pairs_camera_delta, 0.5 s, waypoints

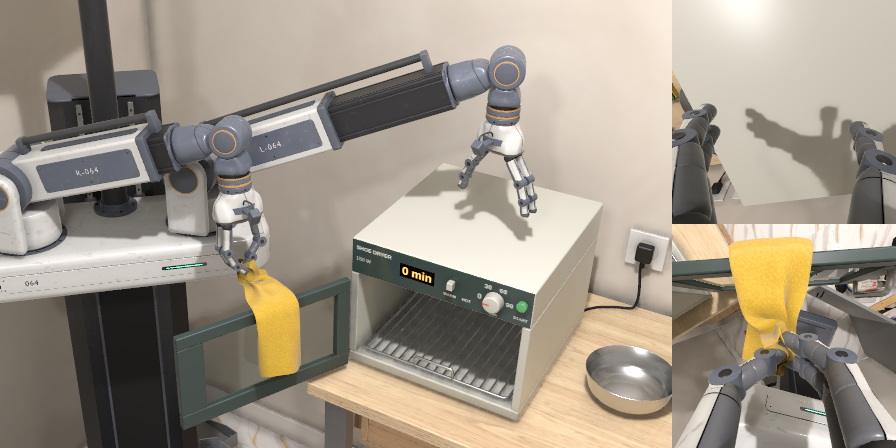R -170 74 1638, 6 93 38, -84 25 -49, 0, tips 0 -5 146, 12 4 146, -12 5 146. L 296 -55 1649, 0 88 48, -70 -34 63, 126, tips 0 75 145, 12 -74 147, -12 -74 147. Camera 1106, 2 -88 -48

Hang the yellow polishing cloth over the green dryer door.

R: position x=-1 y=+2 z=+1 rotation rx=+0.3 ry=-0.1 rz=+0.1 thumb thumb_x=+0 thumb_y=+28 thumb_z=-18 index index_x=+0 index_y=-21 index_z=-12 middle middle_x=+0 middle_y=-22 middle_z=-12 | L: position x=+0 y=+0 z=+0 thumb thumb_x=+0 thumb_y=+0 thumb_z=+0 index index_x=+0 index_y=-1 index_z=+0 middle middle_x=+0 middle_y=+0 middle_z=+0
